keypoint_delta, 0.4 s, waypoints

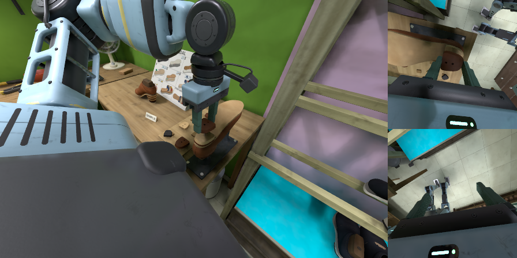R 368 115 -189, 0 100 0, 58 0 -82, 110. L 30 228 275, 0 100 1, -70 1 -71, 48. Base. Head 55 42. Camera 425, 0 67 74, 100 0 0

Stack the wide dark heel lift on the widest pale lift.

R500500500 L500506500508500507493500492 B500500500 E499500
